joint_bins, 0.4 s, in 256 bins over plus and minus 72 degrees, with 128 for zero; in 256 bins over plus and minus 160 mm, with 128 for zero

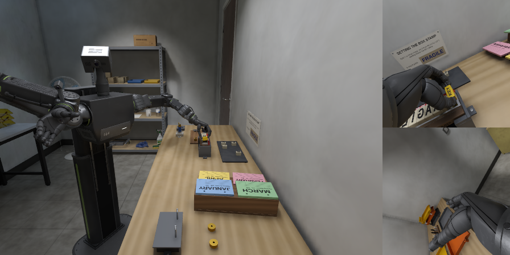R joints 20 128 -9 142 -138 77 35, 437 -428 407, 99 -15 2, -13 -92 -38, 81, tips 13 -10 103, 18 89 104, 3 90 105, -11 90 102, -24 88 86. L joints 114 98 -123 132 37 -55 89, 455 385 131, 32 -19 -93, -83 -54 -17, 27, tips 13 -19 105, 20 -58 106, 5 -59 105, -8 -35 50, -18 -34 45. Torso joints 686. Base. Camera 1015 -708 566, -49 82 -29, 86 52 0

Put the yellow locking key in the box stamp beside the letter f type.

128 128 128 128 128 128 128 255 128 128 128 128 128 128 128 128 128 128 128 128 128 128 128 126 127 129 128 127 129 129 38 128 129 128 128 127 129 128 128 128 128 129 130 129 128 130 128 128 128 128
